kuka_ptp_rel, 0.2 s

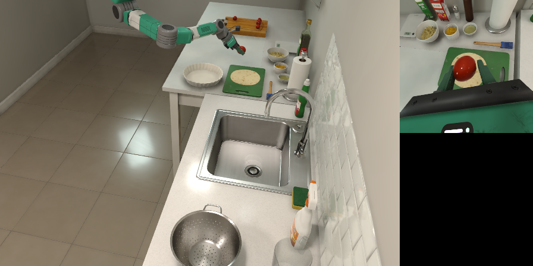R joints 43 85 -98 99 -132 50 54, 656 98 201, 69 22 -69, 30 -95 0, 50. Torso joints 270. Base. Camera 674 -1773 1133, -10 75 -65, 99 15 2

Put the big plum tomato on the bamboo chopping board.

PTP_REL {A1 -0.03, A2 0.01, A3 0.02, A4 -0.06, A5 0.03, A6 -0.02, A7 -0.03}
GRIP(47.9)
SET_base({forward 4.1, left 64.1, turn_left 1.33})
